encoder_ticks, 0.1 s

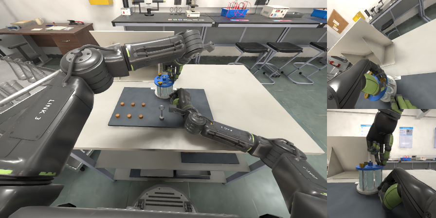R joints 49 33 -71 115 -20 -61 115, 547 -19 876, 62 54 -57, 78 -32 54, 0, tips 21 44 81, 17 51 125, 6 43 74, -10 41 66, -22 39 60. L joints 101 0 -91 67 59 -95 90, 593 -25 961, 8 4 -100, -90 -43 -9, 8, tips 17 -35 124, 24 -58 125, 5 -58 124, -9 -40 59, -21 -40 54. Torso joints 308. Base. Head 2 48. Camera 94 4 1275, 67 3 -74, 4 -100 0
2604,2428,1238,3358,1826,1351,3356,0,21,44,81,17,51,125,6,43,74,-10,41,66,-22,39,60,3196,2043,1010,2807,2716,970,3073,8,17,-35,124,24,-58,125,5,-58,124,-9,-40,59,-21,-40,54,308,0,0,2048,2075,2594

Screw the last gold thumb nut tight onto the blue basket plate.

2601,2426,1236,3350,1827,1355,3358,0,21,45,80,16,52,125,6,43,74,-10,40,66,-22,39,61,3187,2147,1023,2923,2725,1121,2900,0,15,-49,119,22,-50,123,5,-53,122,-10,-40,58,-21,-40,52,308,0,0,2048,2074,2594
